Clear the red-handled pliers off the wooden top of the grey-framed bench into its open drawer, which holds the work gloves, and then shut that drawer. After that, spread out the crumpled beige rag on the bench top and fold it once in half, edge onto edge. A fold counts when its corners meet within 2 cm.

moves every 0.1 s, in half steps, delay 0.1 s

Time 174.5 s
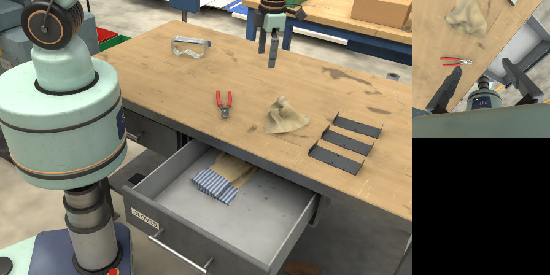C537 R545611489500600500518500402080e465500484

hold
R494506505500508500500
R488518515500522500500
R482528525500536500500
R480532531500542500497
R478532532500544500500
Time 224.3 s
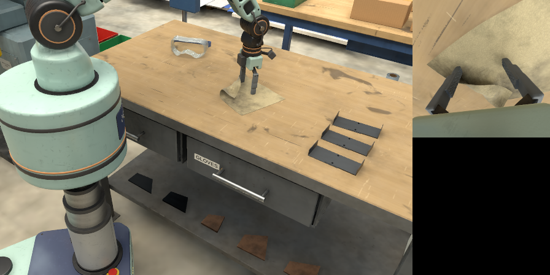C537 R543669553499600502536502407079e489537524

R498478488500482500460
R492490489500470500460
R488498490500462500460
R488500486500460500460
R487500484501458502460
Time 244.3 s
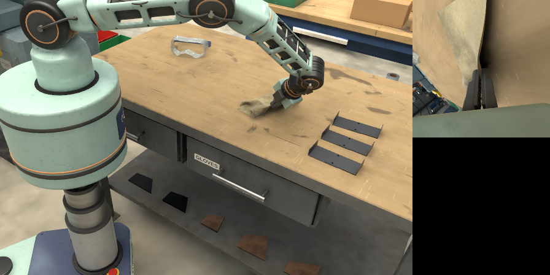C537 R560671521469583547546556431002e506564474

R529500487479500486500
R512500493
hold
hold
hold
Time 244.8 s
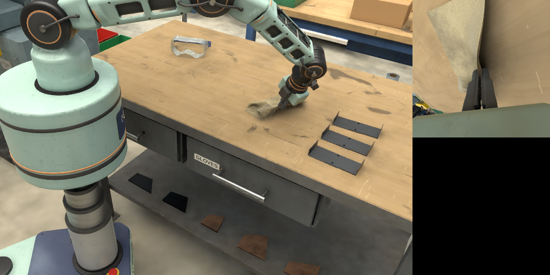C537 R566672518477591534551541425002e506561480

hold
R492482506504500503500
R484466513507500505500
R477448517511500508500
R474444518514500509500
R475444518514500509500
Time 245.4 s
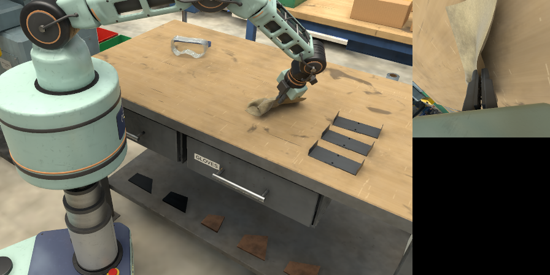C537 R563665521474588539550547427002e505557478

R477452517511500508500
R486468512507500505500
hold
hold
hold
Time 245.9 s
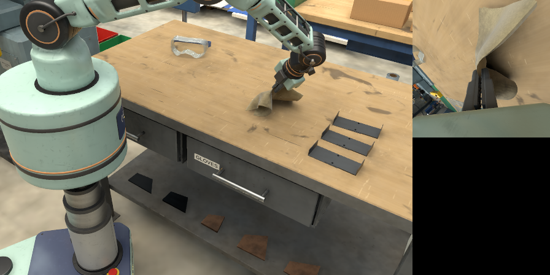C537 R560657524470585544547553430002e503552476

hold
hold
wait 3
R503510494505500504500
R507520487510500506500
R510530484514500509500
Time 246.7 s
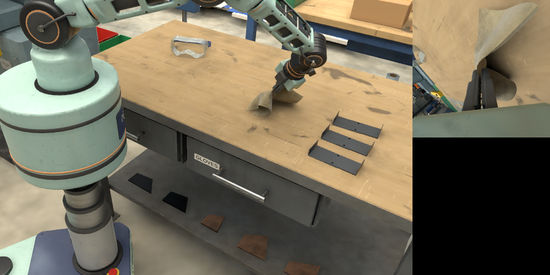C537 R560658523469584545547555431002e504553475

R511530483515500508500
R511530483514500509500
R513530477514500509500
R515528476514500509500
R515528476511500508500
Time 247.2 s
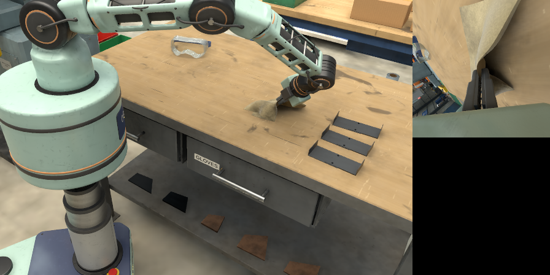C537 R563665518463576554542566437002e507568471

R515526476510500506500
R513522477507500505500
R510514484
hold
hold
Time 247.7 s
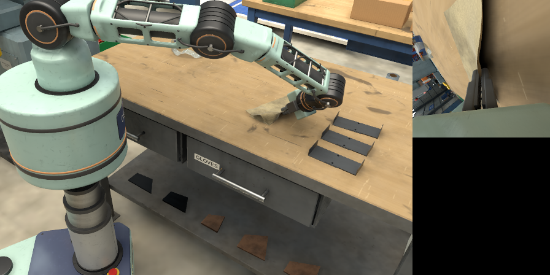C537 R566671513460570559539571442002e508583470

hold
hold
hold
hold
hold
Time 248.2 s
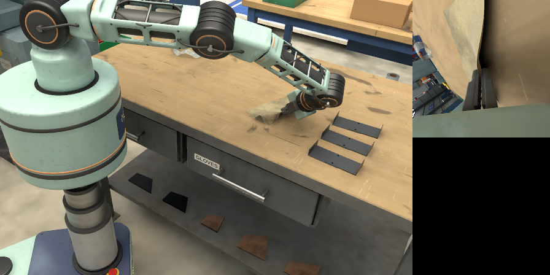C537 R566671514460571559540571442002e508583470

R504498498
hold
R500498500
hold
hold
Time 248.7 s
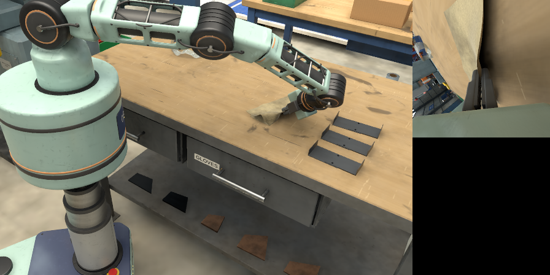C537 R567671513460571559539571441002e508584470

hold
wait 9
R497480504493500495500
R493458508485500490500
R490434515476500484500
R482424521469500480500
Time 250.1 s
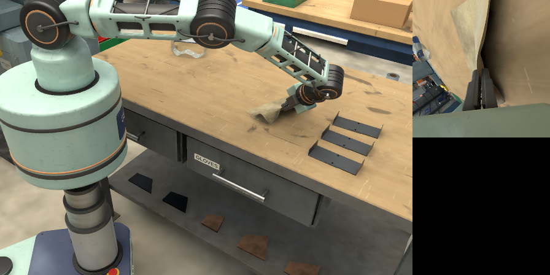C537 R566666515463575555542566438002e507576470

R471422531466500477500
R460422539466500477500
R448430548466500477500
R442438553468500478500
R445452549473500483500
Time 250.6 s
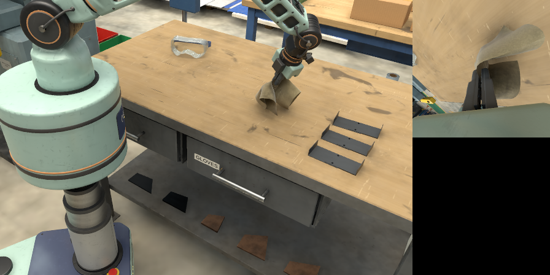C537 R558649523479592532551538423002e499540479

R457462538480500488500
R474478520489500492500
hold
hold
hold
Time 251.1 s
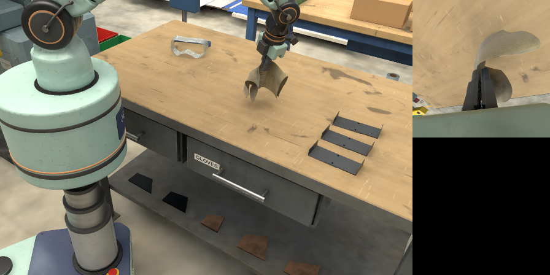C537 R550643529487597521554525419002e490525490

R499498503
hold
hold
R500500500498500501500
R501500497
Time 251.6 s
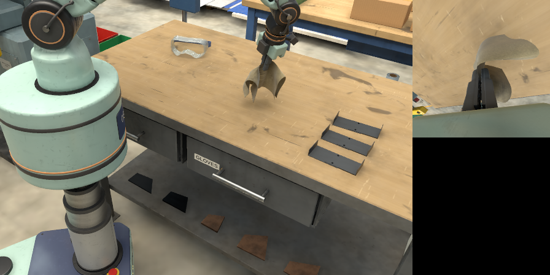C537 R550643530487597521554525420002e490525490

hold
hold
hold
hold
hold
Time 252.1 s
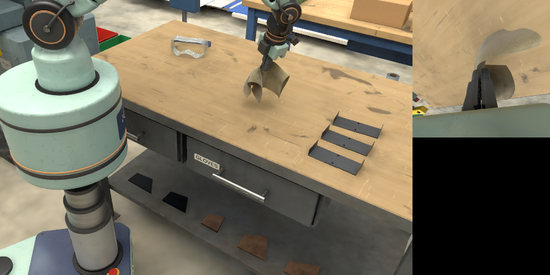C537 R551643530486597521554525420002e490525490

R498498501
R499500498
R499498498
R501498497
hold
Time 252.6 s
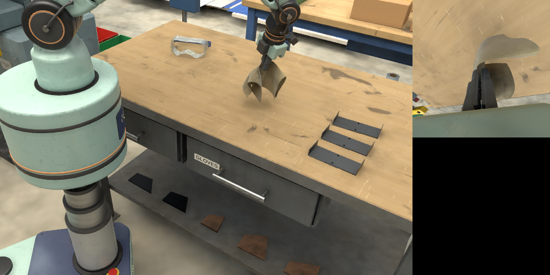C537 R550643530486597521554525419002e490525490

hold
hold
hold
hold
hold
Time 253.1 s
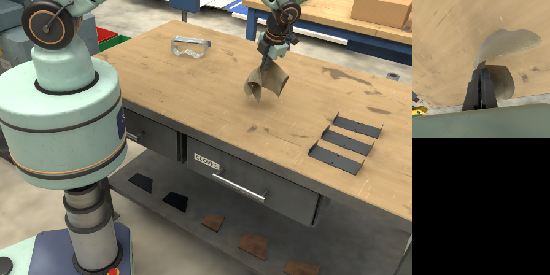C537 R551643529486597521554525419002e490525490

hold
hold
hold
R496498502
hold
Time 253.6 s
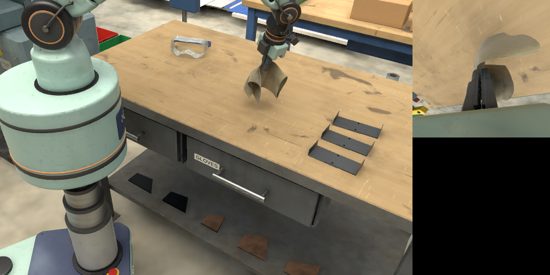C537 R550643529486597521554525419002e490525490

hold
hold
hold
hold
hold
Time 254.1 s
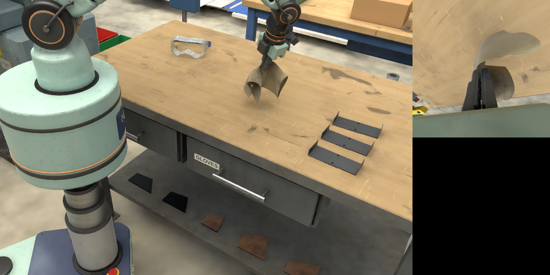C537 R550643529486597521554525419002e490525490

hold
hold
hold
hold
hold
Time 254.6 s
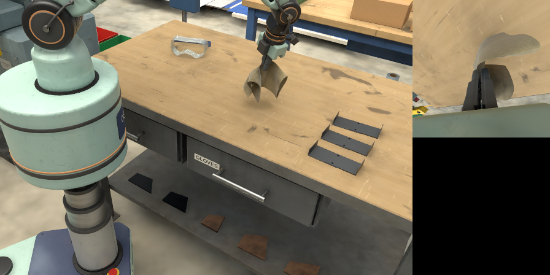C537 R550643530486597521554525420002e490525490

hold
hold
hold
R491516509495500496500
R483532520489500492500
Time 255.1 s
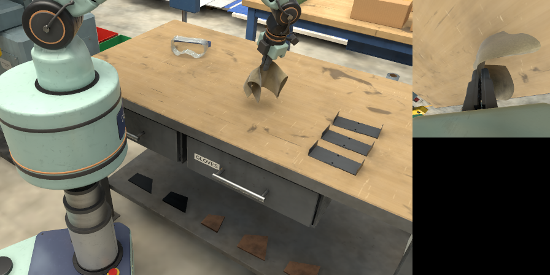C537 R551643530486597520554525419002e490525490

R476542535482500487500
R474540541478500484500
R471536544475500482500
R468528546472500481500
R467524549469500480500
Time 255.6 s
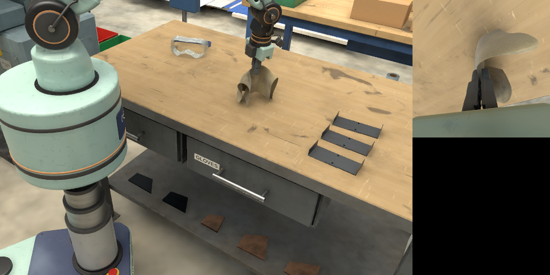C537 R544652538497600505556506417002e488525504

R468524551469500480500
R467524549469500480500
R466524547469500480500
R466526547466500479500
R470526545466500477500
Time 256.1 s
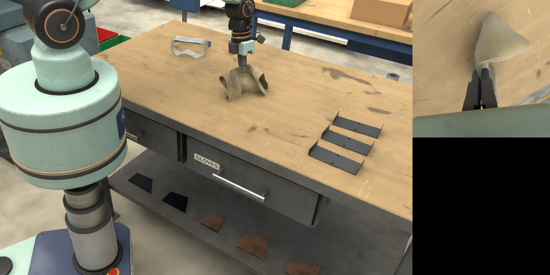C537 R537658549512597481554477419002e476526532

R471526544465500476500
R472524542465500476500
R471524540466500477500
R472522542468500478500
R474524541474498480500
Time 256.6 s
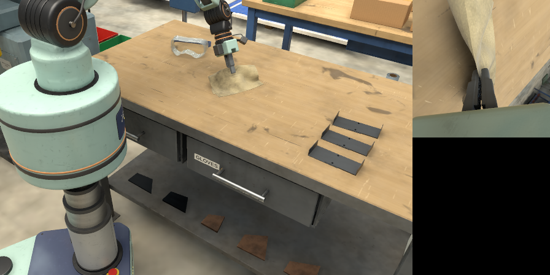C537 R530665559529585455547447430002e459539560

R474524541478498484500
R472522537480500488500
R477520534483500489500
R484514522489500492500
hold
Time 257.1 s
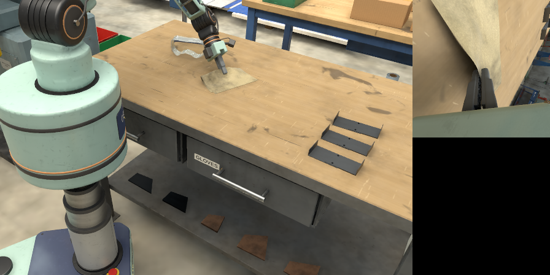C537 R524670568539572442540431440002e446554574

hold
R503500496
hold
hold
R499498498
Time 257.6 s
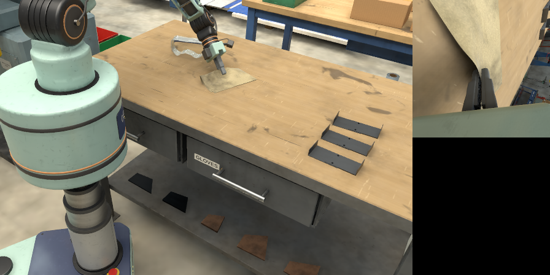C537 R524670569539571442540430441002e445557575

hold
hold
R502500499
R501500497
hold
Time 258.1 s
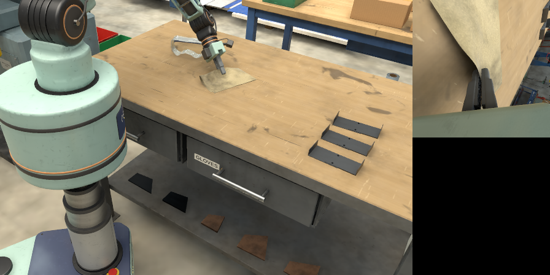C537 R524670569539571442540430441002e445556575

R502498499500500500510
R500496500500500500509
R497494504500500500514
R493492508
R492492511
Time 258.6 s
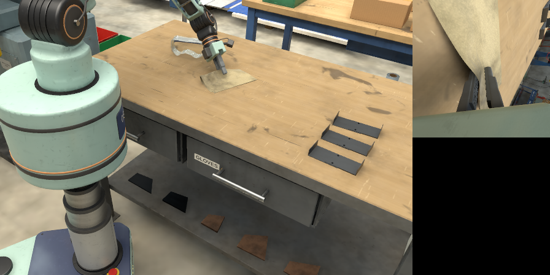C537 R524670569539571442540430441011e445556575

R489496517508500507500
R484500522522500516500
R482502525532500522500
R481498524534500523500
R482484525534500523500
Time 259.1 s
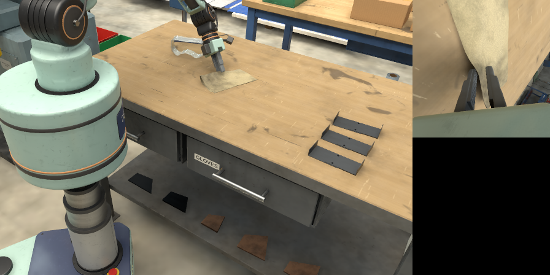C537 R521670573532582452546443432016e448550572

R486466521534500523496
R481452508537500523500
R473448492537500523491
R461452469537500523500
R451456449536500526485
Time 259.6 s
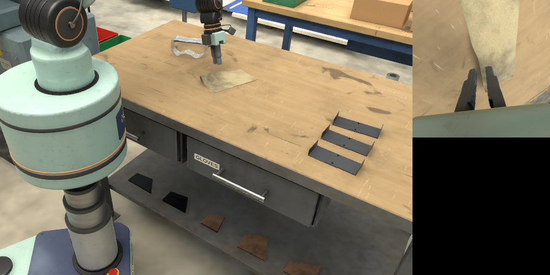C537 R516661576515596478554473420009e458531556

R446462440533500523500
R454468443528500519500
R467480463518500513500
R484490482
hold
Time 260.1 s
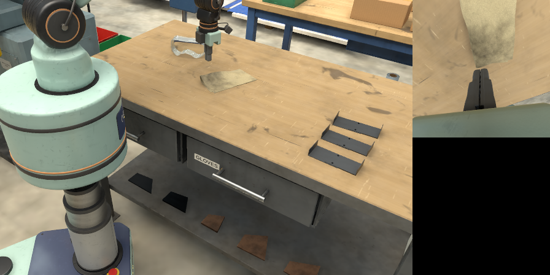C537 R506654565501600500556500417000e466515531

R498500501501500502500
hold
hold
hold
hold
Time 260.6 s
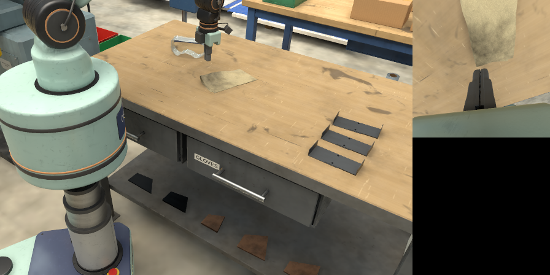C537 R506654564500600501556501417000e467514529

hold
R498500501
R496500500
hold
R500500500
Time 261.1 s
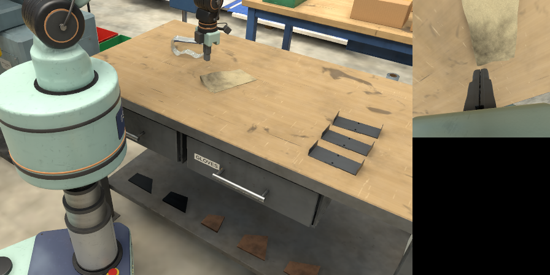C537 R505654565500600501556501417000e467515530

R502500499
hold
R502506499
R502524499
R501544502
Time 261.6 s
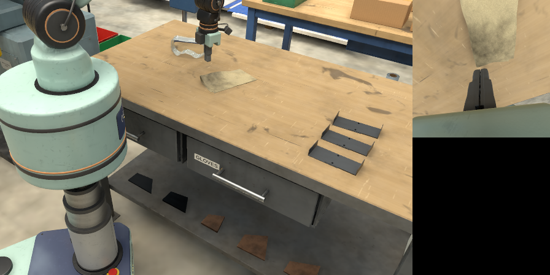C537 R506655565500600501556501417000e467515530

R504564503
R505568504
R501558506
R497544511
R490534512
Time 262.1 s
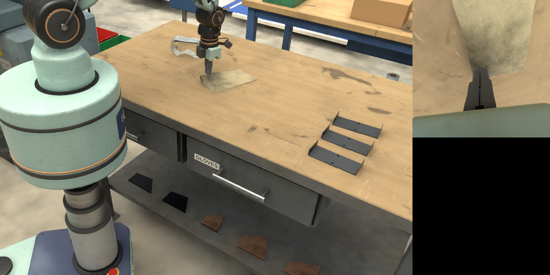C537 R507668565499600500556501417000e473524535

R490532512
R494528510
R497522506
R497512504
R498498501
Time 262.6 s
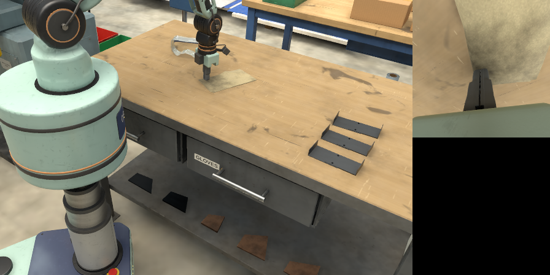C537 R505675568500600500556501417000e475530539

R497478499
R501456497500500500513
R507426492
R513406486500500500540
R522398477500500500540
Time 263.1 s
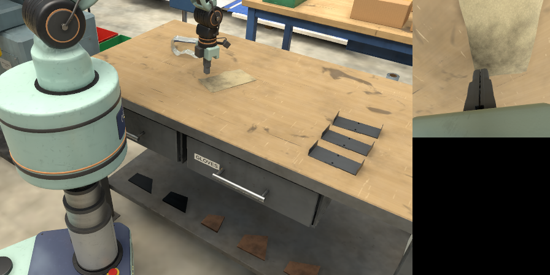C537 R506666567500600501556501417004e472525536

R527398470500500500540
R531400468500500500528
R532408470500500500527
R525424475
R518446482
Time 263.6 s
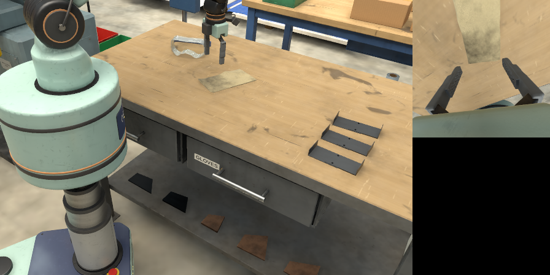C537 R512643560500600501556501417080e466510524

R509472491
hold
hold
hold
hold
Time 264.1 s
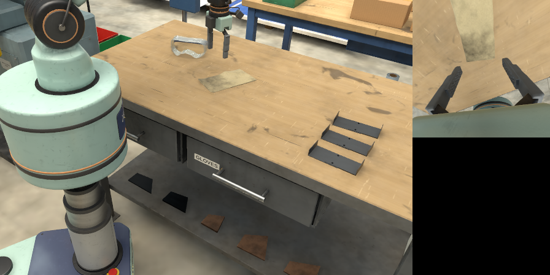C537 R514638559500600501556501417080e464507520

hold
hold
R499498503
R500498504
hold
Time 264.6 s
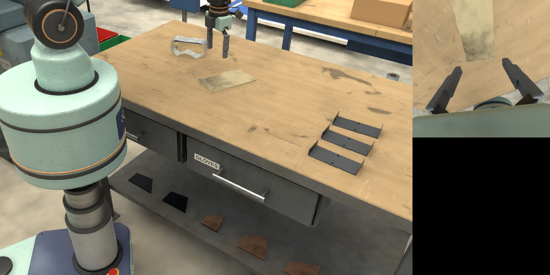C537 R514638559500600501556501417080e464507520

hold
hold
hold
hold
hold
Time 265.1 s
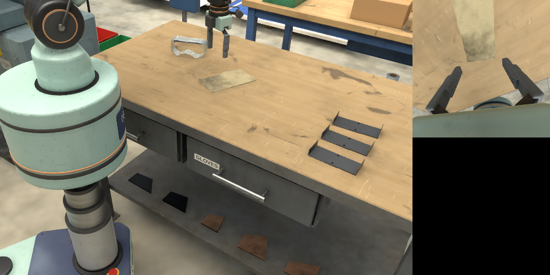C537 R514638559500600501556501417080e464507521

hold
hold
hold
hold
hold
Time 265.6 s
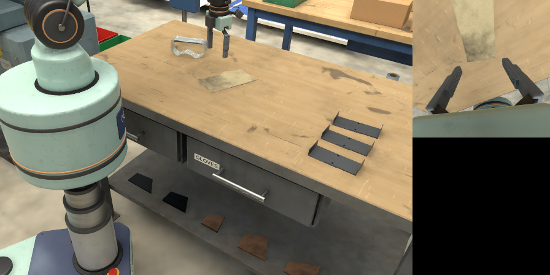C537 R514638559500600501556501417080e464507521

done
